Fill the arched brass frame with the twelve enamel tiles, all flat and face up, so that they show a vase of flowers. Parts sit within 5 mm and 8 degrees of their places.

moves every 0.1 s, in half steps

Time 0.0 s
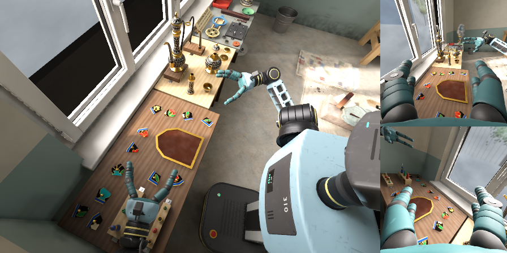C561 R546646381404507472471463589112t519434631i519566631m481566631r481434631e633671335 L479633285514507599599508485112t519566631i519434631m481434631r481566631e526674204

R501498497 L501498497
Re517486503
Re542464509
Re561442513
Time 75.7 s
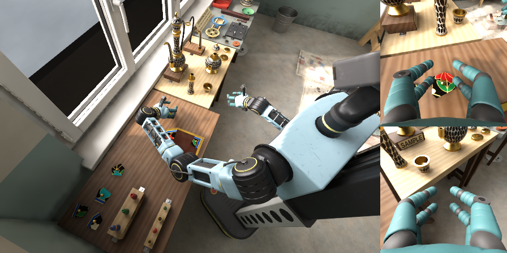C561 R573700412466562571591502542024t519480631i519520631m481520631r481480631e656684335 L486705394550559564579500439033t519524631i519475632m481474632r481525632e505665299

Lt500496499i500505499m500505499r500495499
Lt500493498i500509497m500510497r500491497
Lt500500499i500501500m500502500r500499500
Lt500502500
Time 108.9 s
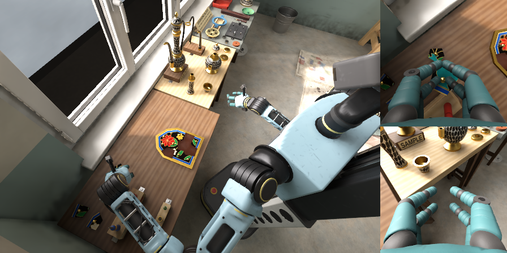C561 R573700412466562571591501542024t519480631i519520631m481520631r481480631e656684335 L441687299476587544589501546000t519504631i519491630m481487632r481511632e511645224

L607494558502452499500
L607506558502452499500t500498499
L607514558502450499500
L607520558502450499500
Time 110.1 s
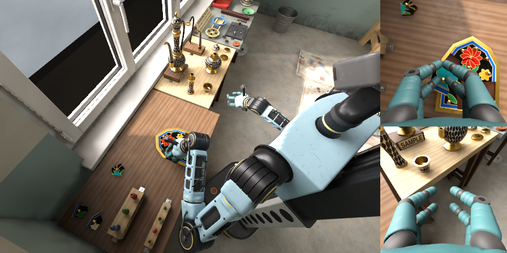C561 R573700412466562571591501542024t519480631i519520631m481520631r481480631e656684335 L491696326451586512524500597000t519504631i519491631m481487632r481511632e516671246

L608522558502456499500e625594623
L593524549502462499500e642568602
L572534537500470500500e634542570
L548538522500480500500e606522539
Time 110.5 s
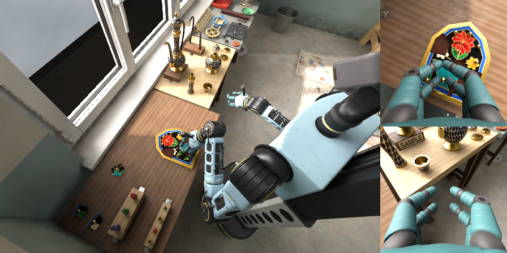C561 R573700412466562571591502542024t519480631i519520631m481520631r481480631e656684335 L506701334450586501502500600000t519504631i519491631m481487632r481511632e538684264

L527538510500488500500e570508514
L512528503e540502501
L504516500
hold
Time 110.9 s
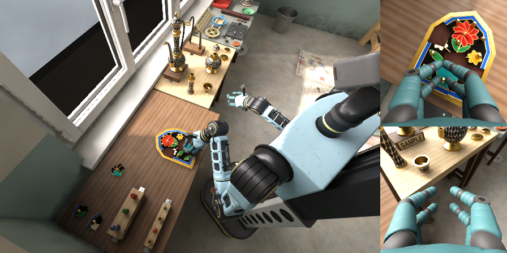C561 R573700412466562571591502542024t519480631i519520631m481520631r481480631e656684335 L510706336450586498496500600000t519504631i519491631m481487632r481511632e547685266

hold
hold
L501498497
hold
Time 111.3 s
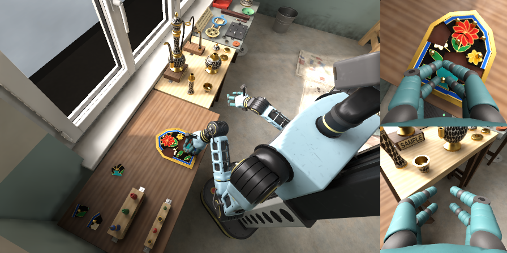C561 R573700412466562571591502542024t519480631i519520631m481520631r481480631e656684335 L510706336450586499497500600000t519504631i519491631m481487632r481511632e547685266

hold
L501500497e508500498
L501502497e517500499
L501506497e524500500
L501508497e526500499
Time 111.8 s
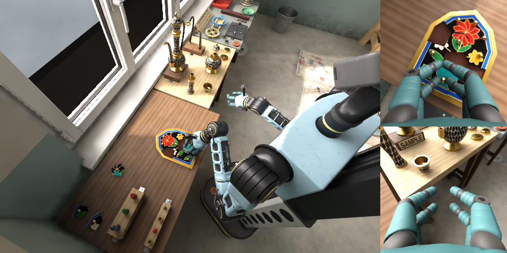C561 R573700412466562571591502542024t519480631i519520631m481520631r481480631e656684335 L510707336450586499497500600000t519504631i519491631m481487632r481511632e549685265

L501508497e526500499
L502506495e525498497
L503504496e526498499
L503504496e524498500
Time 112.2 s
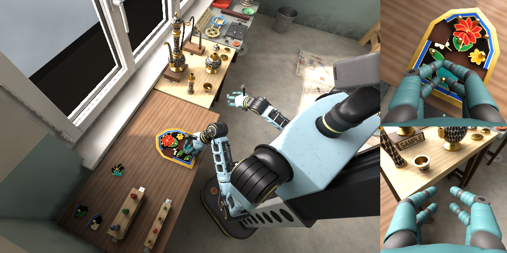C561 R573700412466562571591502542024t519480631i519520631m481520631r481480631e656684335 L510708335450587499497500600000t519504631i519491631m481487632r481511632e553685265

Le518500501
hold
hold
hold
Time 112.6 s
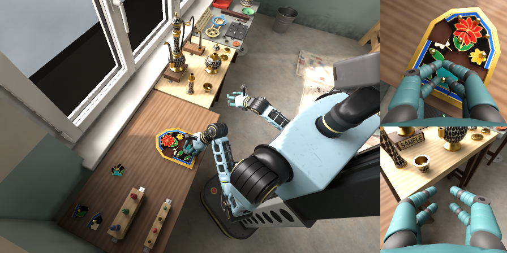C561 R573700412466562571591502542024t519480631i519520631m481520631r481480631e656684335 L510709335450586499497499600000t519504631i519491631m481487632r481511632e555685265

hold
Lt500500499i500501499m500505498r500495498
Lt500509500i500494500m500499499r500502499e512498503
Lt500517500i500487500m500493499r500509499
Lt500518501i500485501m500491500r500511500
Li500489501m500491500r500510500
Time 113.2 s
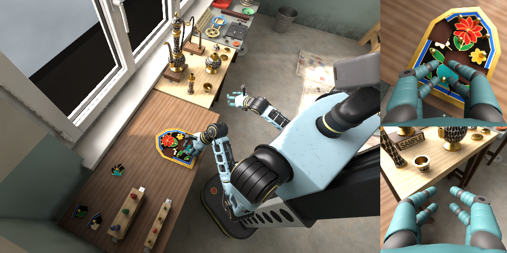C561 R573700412466562571591502542024t519480631i519520631m481520631r481480631e656684335 L510709335450587499497500600020t519518631i519482631m481482631r481517631e557684266

Lm500495500r500506500
Li500498500r500502500
hold
Lt500499500e507500501
Li500501500e515498504
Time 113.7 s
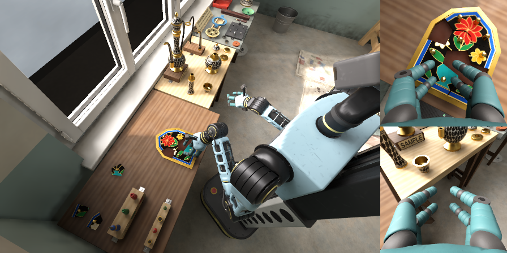C561 R573700412466562571591502542024t519480631i519520631m481520631r481480631e656684335 L510708335450587499497500600031t519524631i519476631m481478631r481523631e557684266

L500490500e527498510
L500474500e534496517
L489456496501500502500e540496530
L467442491500498504500e535496541
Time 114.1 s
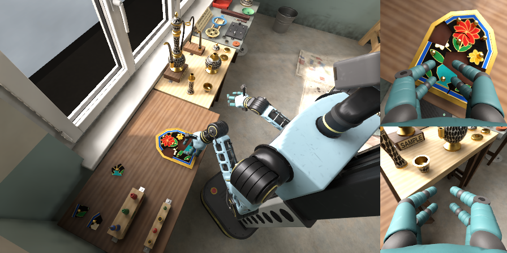C561 R573700412466562571591502542024t519480631i519520631m481520631r481480631e656684335 L510705335450586499497499600029t519523631i519477631m481478631r481522631e562684268

L437440483500494504500
L403450477499492507500
L382464469500490509500
L370474463499490512500e437510525
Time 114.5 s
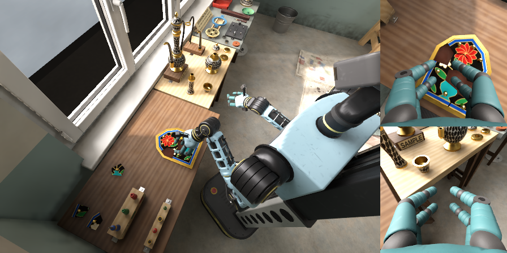C561 R573700412466562571591502542024t519480631i519520631m481520631r481480631e656684335 L497697332448585497493499600029t519523631i519477631m481478631r481522631e561684275

L365478457499488512500e431508517
L365480452499488512500e427506514
L365482448499488512500e429502509
L368486444499488512500e429500504
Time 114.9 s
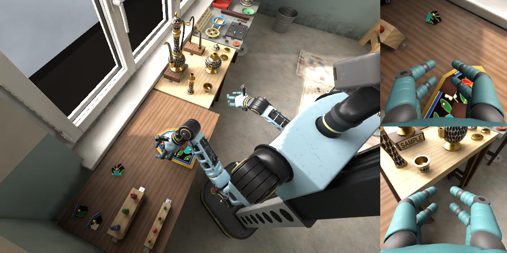C561 R573700412466562571591502542024t519480631i519520631m481520631r481480631e656684335 L475694325443582493487500599029t519523631i519477631m481478631r481522631e550686278

L369488442499488512500e431498499
L372492438497488512500e432496496
L374494433497488512500e434492491
L374496428497488512500e437490487
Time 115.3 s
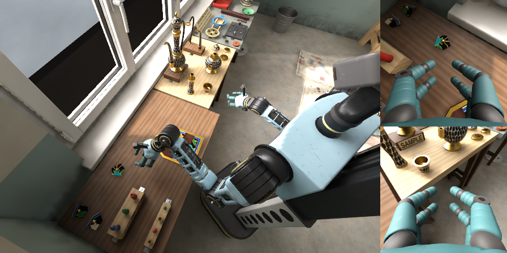C561 R573700412466562571591502542024t519480631i519520631m481520631r481480631e656684335 L454693315440579488480500598029t519523631i519477631m481478631r481522631e538685278

L377500425499488512500e438488485
L380502421499488512500e441486481
L382506418497488512500e442486480
L385508414497488512500e443482478
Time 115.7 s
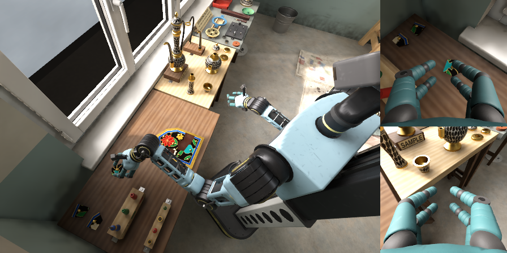C561 R573700412466562571591502542024t519480631i519520631m481520631r481480631e656684335 L434693303436575483474500596029t519523631i519477631m481478631r481522631e528683276

L388512411497488512500
L391514407497490512500
L394516406497490512500
L397518402497490512500e446474474
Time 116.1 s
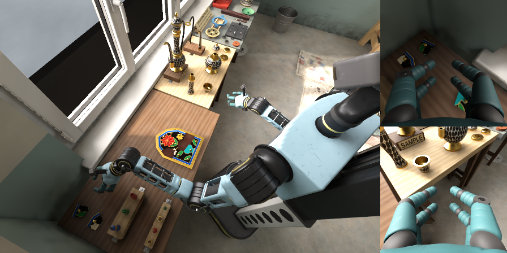C561 R573700412466562571591502542024t519480631i519520631m481520631r481480631e656684335 L415696289433571477468500595029t519523631i519477631m481478631r481522631e520679273

L403520402496488511500e446472474
L408522402496488511500e446468474
L420524409496490511500
L435524422498492510500
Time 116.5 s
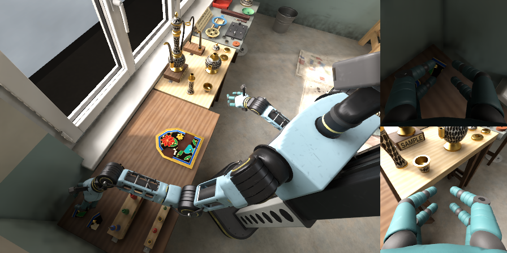C561 R573700412466562571591502542024t519480631i519520631m481520631r481480631e656684335 L400700273432567471462500592029t519523631i519477631m481478631r481522631e511675270

L452524440
L471524461
L485520478499498503500
hold
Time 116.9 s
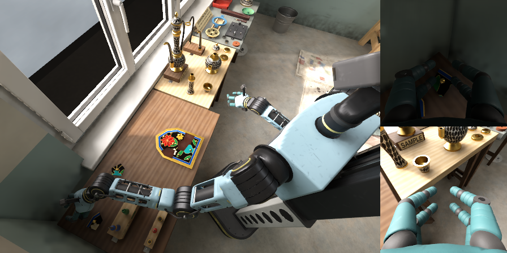C561 R573700412466562571591502542024t519480631i519520631m481520631r481480631e656684335 L393704265430565470460500592029t519523631i519477631m481478631r481522631e507672269

hold
L502500499
hold
hold
hold
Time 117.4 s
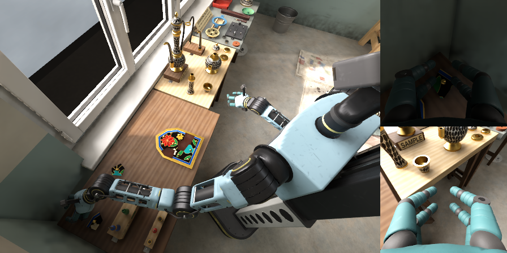C561 R573700412466562571591501542024t519480631i519520631m481520631r481480631e656684335 L393705265430565469460500591029t519523631i519477631m481478631r481522631e507672269

hold
L502510499t500495500i500505500m500505500r500494500
L503520501
L503524501t500494500i500505500m500505500
L504520500t500494500i500505500m500505500r500494500
